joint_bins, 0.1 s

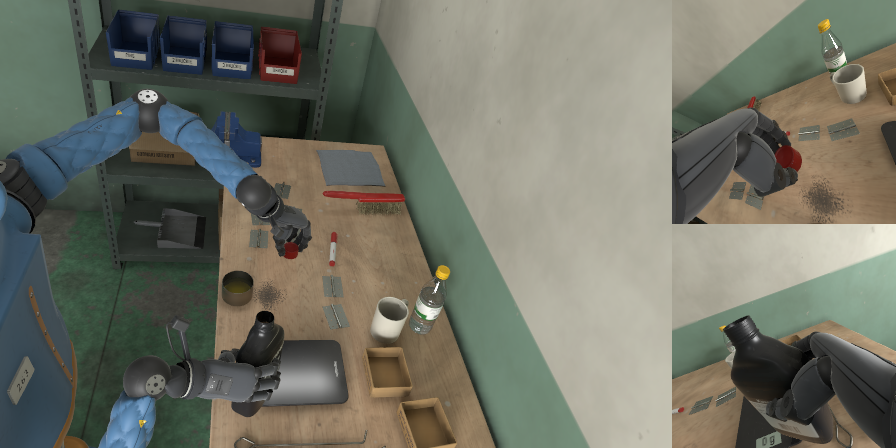R joints 33 12 -49 123 -7 -81 104, 503 19 194, 43 70 -57, 86 -50 5, 51, tips 17 13 124, 27 80 125, 6 79 124, -15 79 121. L joints 113 50 -117 99 62 -70 87, 588 337 189, 0 0 -100, -86 -51 0, 30, tips 16 -24 123, 26 -70 125, 6 -70 125, -14 -64 121. Torso joints 422. Camera 441 -541 1028, 21 74 -64, 98 -13 17

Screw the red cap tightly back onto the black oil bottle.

126 122 124 125 117 124 134 94 128 128 128 128 128 128 128 128 128 128 128 128 133 121 132 132 134 115 138 40 128 128 128 128 128 128 128 128 128 128 128 128 128
